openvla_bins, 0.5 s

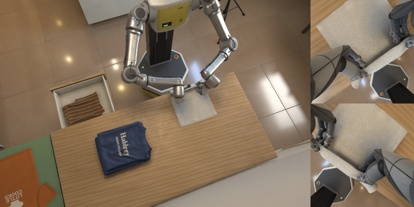R 172 -82 1743, -16 -45 88, 31 82 48, 6, tips 16 34 136, 25 57 135, 6 55 135, -12 52 132. L 324 -133 1762, -33 -40 85, -14 -87 -47, 4, tips 16 -37 136, 25 -54 134, 7 -59 135, -12 -52 130. Base. Camera 2459, 0 -33 -94

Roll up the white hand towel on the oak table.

131 136 130 157 118 132 0 128 128 128 128 128 128 128 128 128 128 128 128 131 137 130 157 119 132 0 128 128 128 128 128 128 128 128 128 128 128 128 128 128 128
